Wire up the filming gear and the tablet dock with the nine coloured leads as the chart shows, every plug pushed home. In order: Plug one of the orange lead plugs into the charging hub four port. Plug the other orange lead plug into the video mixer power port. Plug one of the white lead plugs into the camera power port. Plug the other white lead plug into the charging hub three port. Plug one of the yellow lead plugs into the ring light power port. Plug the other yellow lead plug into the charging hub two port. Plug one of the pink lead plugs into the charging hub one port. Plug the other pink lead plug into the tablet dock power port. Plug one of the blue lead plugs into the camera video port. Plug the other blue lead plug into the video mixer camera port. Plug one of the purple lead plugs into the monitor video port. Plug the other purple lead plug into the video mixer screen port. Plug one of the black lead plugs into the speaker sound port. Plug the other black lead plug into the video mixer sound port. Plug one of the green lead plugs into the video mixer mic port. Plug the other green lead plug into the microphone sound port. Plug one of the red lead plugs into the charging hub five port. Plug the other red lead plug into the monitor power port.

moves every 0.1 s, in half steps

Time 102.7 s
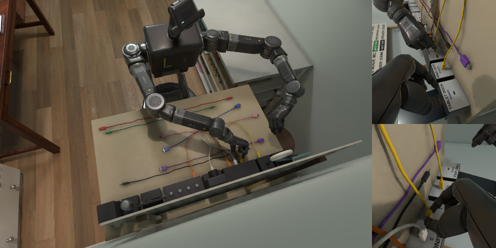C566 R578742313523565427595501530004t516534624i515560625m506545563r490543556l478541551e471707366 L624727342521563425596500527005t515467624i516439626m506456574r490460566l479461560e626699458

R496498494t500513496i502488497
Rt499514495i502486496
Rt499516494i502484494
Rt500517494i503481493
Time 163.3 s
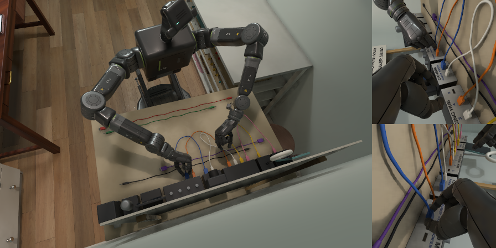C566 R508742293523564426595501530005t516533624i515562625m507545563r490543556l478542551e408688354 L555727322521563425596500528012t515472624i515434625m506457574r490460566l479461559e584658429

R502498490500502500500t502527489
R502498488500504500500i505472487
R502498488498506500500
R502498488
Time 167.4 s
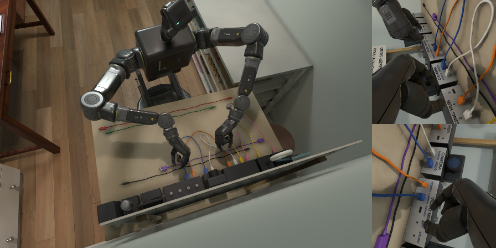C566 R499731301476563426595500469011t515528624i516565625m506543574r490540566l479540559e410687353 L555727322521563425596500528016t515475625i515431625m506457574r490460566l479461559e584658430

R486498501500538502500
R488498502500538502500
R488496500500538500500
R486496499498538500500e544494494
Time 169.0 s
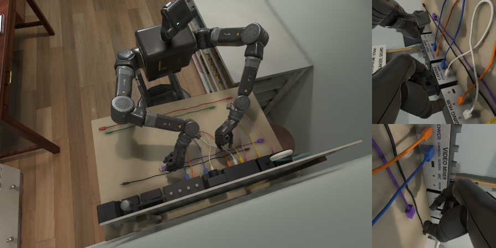C566 R485738302425563480526500403011t515528624i516565625m506543574r490540566l478539560e439689350 L555727321521563425596500528016t515475625i515431625m506457574r490460566l479461559e584658430

hold
R498498502
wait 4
R498498500 L498498502
hold
hold
hold
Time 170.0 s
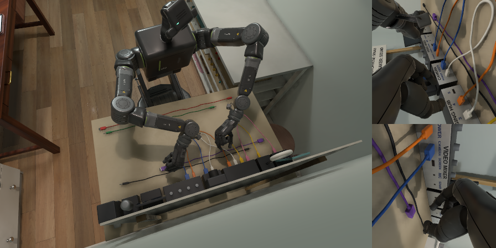C566 R485738302425563480526500403011t515528624i516565625m506543574r490540566l478539560e439689350 L555727322521563425596500528016t515475625i515431625m506457574r490460566l479461559e584658430

R500504502t500497500i500503500
R500510504
R500522504498498500500
R502530504498496498500
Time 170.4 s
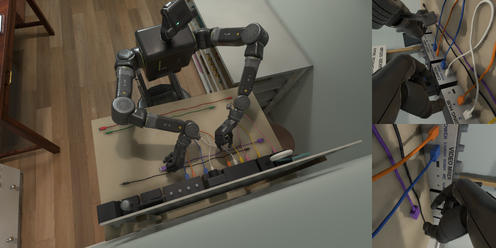C566 R485741302425563479526500404015t515525624i516568625m506543574r490540566l478539560e439690350 L555727322521563425596500528016t515475625i515431625m506457574r490460566l479461559e584658430

R500534504i499501500
R500530504
R500524504
R500516502e506504500
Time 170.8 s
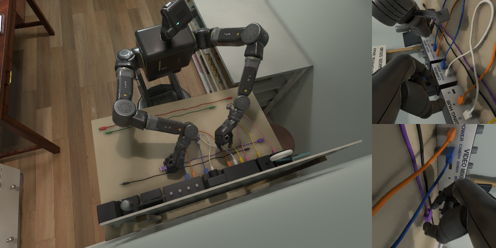C566 R485748303425563478527500404016t515525624i515568625m506543574r490540566l478539560e439694349 L555727322521563425596500528016t515475625i515431625m506457574r490460566l479461559e584658430

R500508502
R500502502
hold
Rt500499501
hold
Rt501499501
Rt501502500i500498500
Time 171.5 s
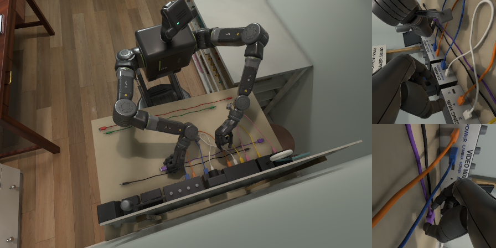C566 R485749303425563478527500404016t514525625i515569625m506543574r490540566l478539560e440694349 L555727322521563425596500528016t515475625i515431625m506457574r490460566l479461559e584658430

Rt501506500i500496500
hold
Rt501506500i500495500
Rt501505500i501495500
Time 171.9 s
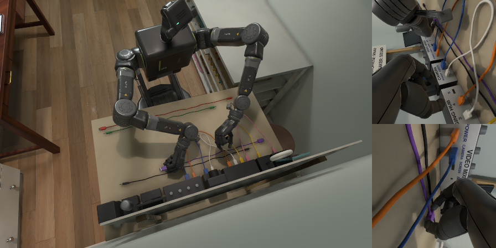C566 R485749303425563478527500404009t514530625i515565626m506543574r490540566l478539560e440694349 L555727322521563425596500528016t515475625i515431625m506457574r490460566l479461559e584658430

Rt501505500i501495500
Rt501506500i501494500
Rt501504499i501495499
Rt501508497i501491497m500500498r500500498l501500498
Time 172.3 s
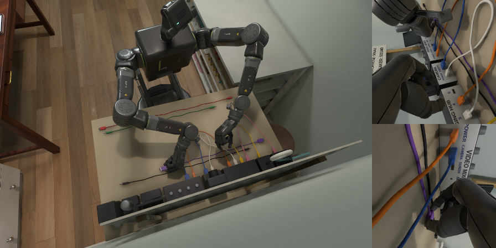C566 R485749303425563478528499404006t514532625i515564626m506543574r490540566l478539560e440694349 L555727322521563425596500528016t515475625i515431625m506457574r490460566l479461559e584658430

Rt502513495i502486495m500500497r500500497
Rl501501497
Rt502514496i502486496m500500497r500500497
Rm500500497r500500497l501500497
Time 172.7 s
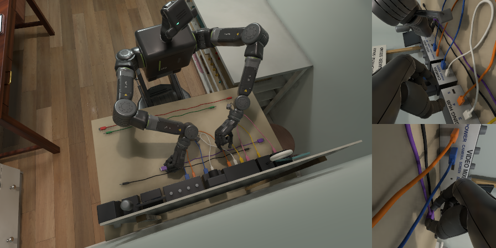C566 R485749303425563478528499404005t515533624i515563626m506544571r490540563l479540556e440694349 L555727322521563425596500528016t515475625i515431625m506457574r490460566l479461559e584658429

R498496502m500500497l500500498
R498492502m500500497r500500497l500500498
R498486500t501511497i502488497m500500497l500500498
R498482500t500507498i501492498m500500497r500501497l500501498
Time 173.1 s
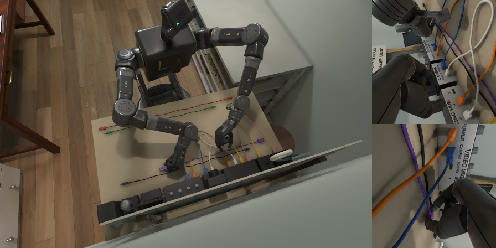C566 R485747302426563478528500404006t515533624i515563626m506544567r490540560l479540554e439694349 L555727321521563425596500528016t515475625i515431625m506457574r490460566l479461559e584658430

Rt501506498i501494498m500500497
Rm500501498
Rr500501500
R500498502m500500501
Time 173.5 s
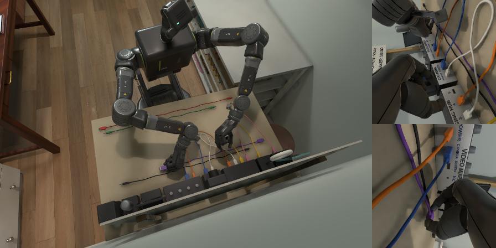C566 R485747302426563478527500404007t515532624i515563625m506545565r490541558l478541553e439693350 L555727322521563425596500528016t515475625i515431625m506457574r490460566l479461559e584658430

Rt500508498i501492498
R500496502t501512497i502488497m501500500r500501499 L498498502500496500500
R498494502m500501498l500501499 L496498502500492500500
R498488502i502487496r499501498 L494500504500484500500
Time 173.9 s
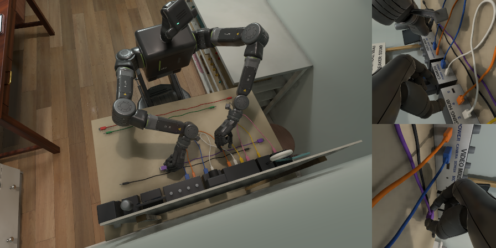C566 R485746302425563478527500404006t515533624i516563626m507545564r490542558l478541552e439693350 L555727322524563426595500532016t515475625i515431625m506457574r490460566l479461559e584658430

R496486502500498500500l500501499 L494502506500474500500
R490482498500496500500 L492502508500466500500
R482480495500496500500 L490502510500464500500
R472478491500494500500 L490502508498462500500
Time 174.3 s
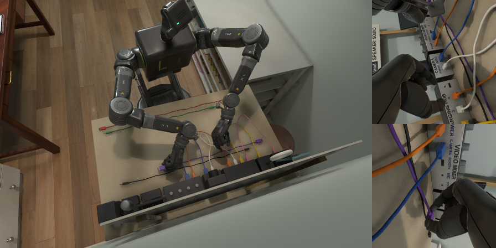C566 R483743302426563477530500405006t515533624i516562625m506545564r489543557l478542552e436691350 L554728323541563434584500554016t515475625i515431625m506457574r490460566l479461559e585660429

R465478487500490500500 L492502508498462500500e503526480
R459478484500488500500 L492504508500462498500e501530476
R455480484500488500500 L492502508500462498500e491524472
R455484484500490500500 L492502506500460500500e477514467
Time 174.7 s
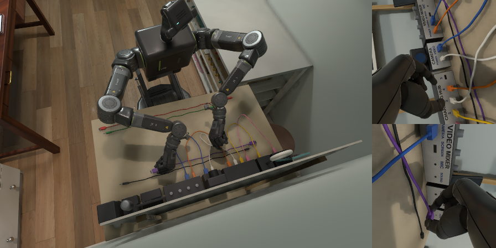C566 R475739298428563471537500407006t515533624i516562625m506545564r489543556l478542552e425688350 L553729325557563447569500573016t515475625i515431625m506457574r490460566l479461559e586665425

R455486482500492500500 L492500506500460500500
R453490482500492500500 L492502506500460500500
R453496482500492500500 L492500506500462500500
R453498482500494500500e454498510 L492500506500462500500e464516461
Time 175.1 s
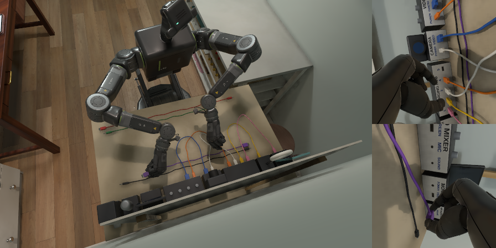C566 R464738293430563466543500410006t515533624i516562625m506545564r489543556l478542552e414688352 L552730326570563467542500591016t515475625i515431625m506457574r490460566l479461559e578665418

R453496482500494500500e457498512 L494500506500462498500e473534463
R453496482500494500500e455502512 L498502506500462498500e476538459
R453496482500494500500e453506514 L498502506500460500500
R455498484498494500500e457508514 L496502506500462500500
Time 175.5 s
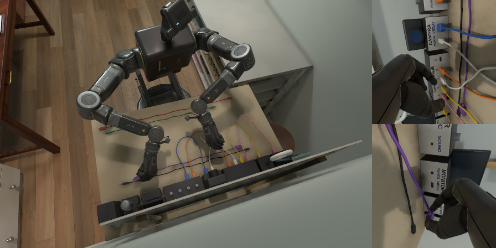C566 R454738289431563463547500412006t515533624i516562625m506545564r489543556l478542552e404688355 L551731328577563489514500599016t515475625i515431625m506457574r490460566l479461559e572671411

R453496484498494500500e461506514 L494500506500462500500
R455496484500496500500e465504515 L496500506500462500500
R459496484500496500500e467504515 L496504506500462500500
R463496484500496500500 L498504506498462498500e463540471
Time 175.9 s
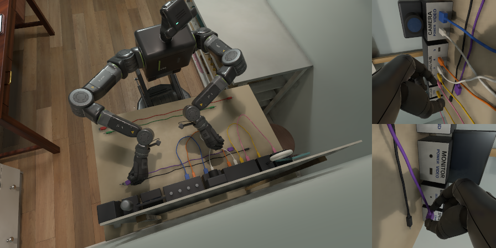C566 R444737285433563461550500413006t515533624i516562625m506545564r489543556l478542552e396689358 L550732329577563510487500599016t515475625i515431625m506457574r490460566l479461559e562673405

R463498486500496500500 L498508506500460498500e467562467
R465496487500496500500 L500510506500460500500e469568469
R467496487500496500500 L498508506500462500500e465560475
R470496489 L500508508500466500500e465552479
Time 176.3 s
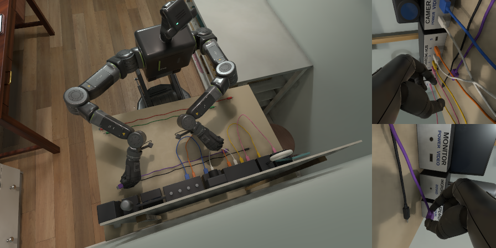C566 R437738281434563459552500415006t515533624i516562625m506545564r489543556l478542552e390690361 L549734331571563532459500591016t515475625i515431625m506457574r490460566l479461559e556686399

R474496491498498500500 L500506506500472498500e465546483
R482496495498498500500 L500504506500480498500
R488496498500498500500 L500502504500486500500e478526491
hold
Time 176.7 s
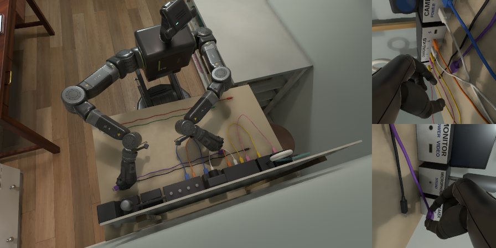C566 R433737280435563458554500416006t515533624i516562625m506545564r489543556l478542552e387691363 L549735332565563542447499585016t515475625i515431625m506457574r490460566l479461559e550693396

hold
hold
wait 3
L502498504
R502496504 L504498504
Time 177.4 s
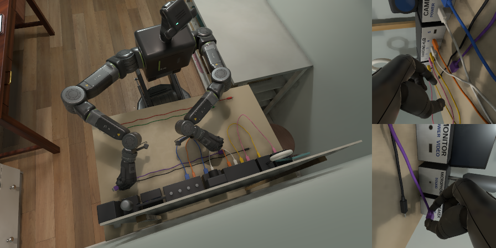C566 R433737280435563458554500416006t515533624i516562625m506545564r489543556l478542552e387691363 L549735332566563541447500585016t515475625i515431625m506457574r490460566l479461559e550694396

hold
hold
hold
Rt502513496i501488496m500500499l500500499 B501497495
B503489482
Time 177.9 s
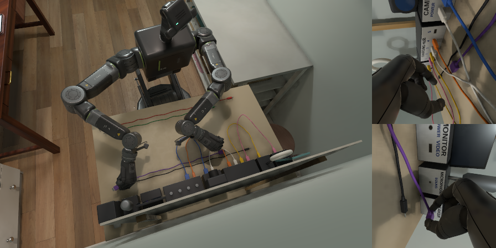C566 R433737280435563458553500416006t515533624i516562625m506545564r489543556l478542551e386691363 L549735332566563541447500585016t515475625i515431625m506457574r490460566l479461559e550693396

B506478465
B509469450
B510462440
L496498500500500498500 B510461437
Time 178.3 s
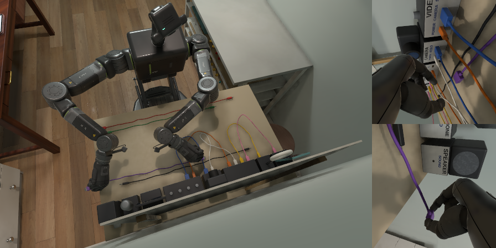C566 R397738279429563468541500409006t515533624i515563625m506545563r489543556l478542551e363691369 L519735315571563532459499591016t515475625i515431625m506457574r490460566l479461559e529694379

B509464442
B507471453
L510496506 B505481469
hold
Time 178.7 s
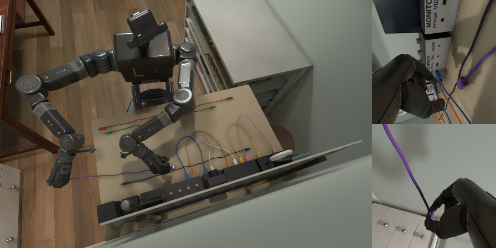C566 R359738285426564478528500404006t515533624i515563625m506545563r489543556l478542551e339691378 L485735302575562521473500596016t515475625i515431625m506457574r490460566l479461559e506693364

hold
hold
hold
hold
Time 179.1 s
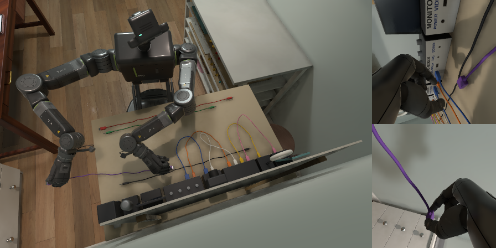C566 R361737285425563478528500404006t515533624i515563625m506545563r489543556l478542551e339691378 L486735302575563521473500596016t515475625i515431625m506457574r490460566l479461559e505693364

hold
hold
hold
hold
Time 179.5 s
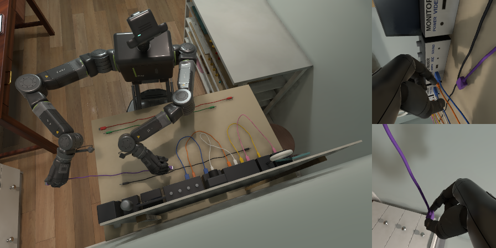C566 R360737285426563478528500404006t515533624i515563625m506545563r489543556l478542551e339691378 L485735302575563521473500596016t515475625i515431625m506457574r490460566l479461559e505694364

hold
L500498502i500501500
L490504502500504500500
L480510499500510500500e488518500
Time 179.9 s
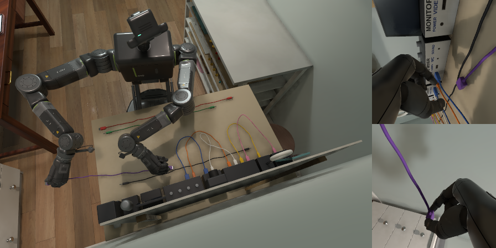C566 R360737285426563478528500404006t515533624i515563625m506545563r489543556l478542551e339691378 L485736302575563521474500596016t515475625i515432625m506457574r490460566l479461559e504694364

L466520499500516500500e484530499
L458530496498520502500e480538497
L464536497498516500500e484542501
L478538499500510500500
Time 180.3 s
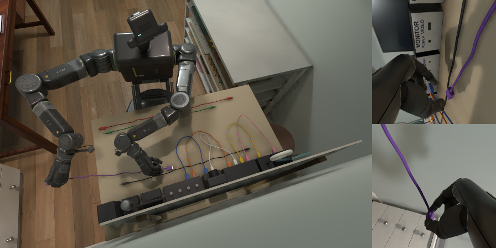C566 R360737285426563478528500404006t515533624i515563625m506545563r489543556l478542551e339691378 L477742301577563511485500599016t515475625i515432625m506457574r490460566l479461559e501701364

L492534502
L502528502
L508518502
L514510505
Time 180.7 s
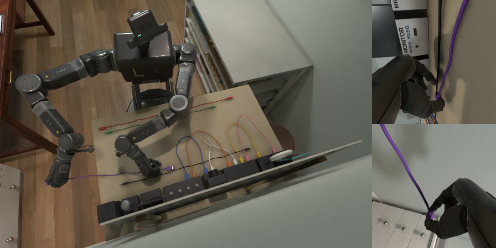C566 R360737285426563478528500404006t515533624i515563625m506545563r489543556l478542551e339691378 L476748300577563510487500599016t515475625i515432625m506457574r490460566l479461559e501705364

L520504505
Rt500512496i502488496 L524500505
L524498505
L526498505
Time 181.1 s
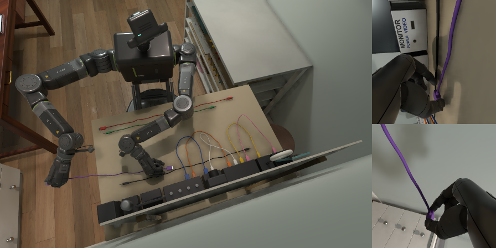C566 R360737285426563478528500404006t514533624i515562625m506545563r489543556l478542551e339691378 L480749301577563510488500599016t514475625i515432625m506457574r490460566l479461559e506705363

L524498505i499500500
L522498505
L514500505
L510500502t501499499
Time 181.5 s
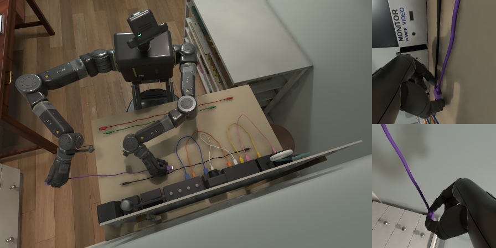C566 R360737285426563478528500404006t514533624i515562625m506545563r489543556l478542551e339691378 L484749301577563510487500599016t514475625i515432625m506457574r490460566l479461559e510705363

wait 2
Lt502500500
Li501500500
Lt501499500i500503500
Lt501497500i501505500
Rt502512497 Li500505500
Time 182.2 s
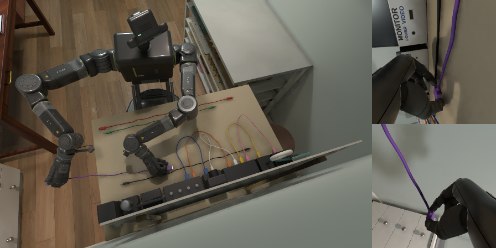C566 R360737285426563478528500404006t514533624i515562625m506545563r489543556l478542551e339691378 L484749301577563510487500599014t514474624i515433626m506457574r490460566l479461559e510705363

Lt501496501i501506500
Li501506500
Lt501496500i501507500
Lt501494500i501508500
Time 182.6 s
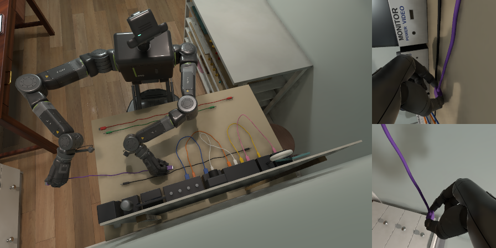C566 R360737285426563478528500404006t514532624i515562625m506545563r489543556l478542551e339691378 L484749301577563510487500599009t515471625i515437626m506457574r490460566l479461559e510705363

Lt500494499i501508499
L502500504t500497499i501506498
Lt501492497i502511496m500500498r500500499l500500499
Lt502488496i503516494m500500497r500500497l501500497
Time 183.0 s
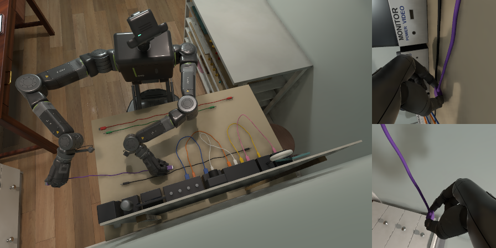C566 R360737285426563478528500404006t514532624i515562625m506545563r489543556l478542551e339691378 L484749301577563510487500599007t515469624i515439626m506456573r490460565l479461559e510705363

Lt502486496
Lm500500497r500500497
Lm500500497r500500497l500500498
Lm500500497l500500498
L500496504m500500497r500500497l500500498
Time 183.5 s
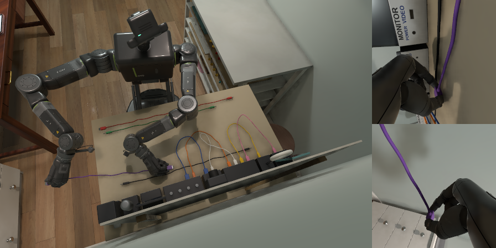C566 R360737285426563478528500404006t514532624i515562625m506545563r489543556l478542551e339691378 L484749301577563510487500599006t515469624i516439626m506456569r490460561l479461555e510705363

L500492504m500500497r500500497l501499498
L502486502
L502484502t501491498i501510497m500500497r500499498l500499498
L502488502t501494499i501507498m500500497
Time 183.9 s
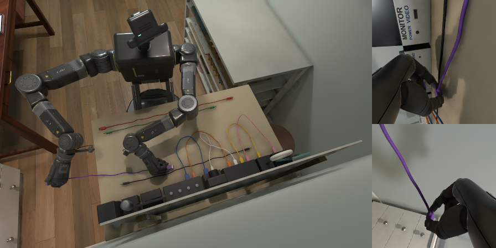C566 R360737285426563478528500404006t514532624i515562625m506545563r489543556l478542551e339691378 L484747302577563510487500599007t515470624i516440626m506456566r491460558l479460553e511704363

Lm500499498r499498499l499499499
Lt501493498i501507498m500499500
Lm500500501r499499501l500500501
Lt501491498i501508498
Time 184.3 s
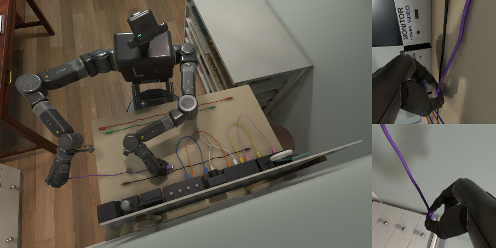C566 R360737285426563478528500404006t514532624i515562625m506545563r489543556l478542551e339691378 L484747301577563510487500599008t515470624i516439626m506455565r490458558l478459553e511704363

R502494502 L502494502t501487496i501512496r500499500l501500500
R502490502500498500500 L502490502500502500500i502513496m500500499r500499498
R506484502500494500500 L502482504500506500500m500499498l500499498
R512484504500488500500 L502474504498512500500
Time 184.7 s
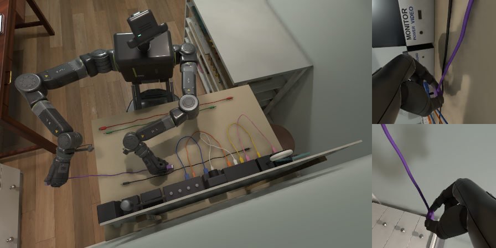C566 R360735285426563476531500405006t514532624i515562625m506545563r489543556l478542551e338690378 L484744302578563508490500600007t515469624i516439626m507455564r490457557l478458552e512703363

R518488507500478500500 L504468504498520500500
R522492507500470500500 L506466502500526500500e538472504
R528492505498464500500 L508464502500530500500
R534492503498462500500t502513496 L508466502500532500500
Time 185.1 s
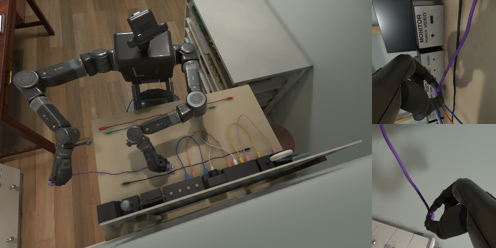C566 R366734285433563460551499414006t514532624i515562625m506545563r489543556l478542551e335691383 L485738301578562492510500599007t515469624i516439626m507455563r490457556l478458551e520698364

R544488506500460500500 L508468502500534500500
R552480504500460500500 L510466500500534502500
R560472504500460500500t502516495i502486496 L512464500500534502500
R564470505500460500500t503518494i503484495e500484500 L514466501500534500500
